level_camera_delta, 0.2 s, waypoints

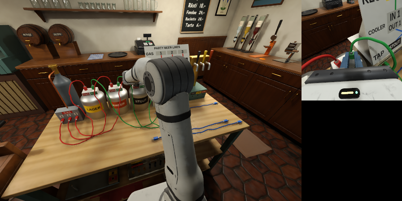R -73 354 729, 20 48 85, 97 1 -23, 15. Base. Camera 1397, 0 60 80, 100 0 0

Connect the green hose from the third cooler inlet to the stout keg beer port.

R500513500497501500485 B500500500
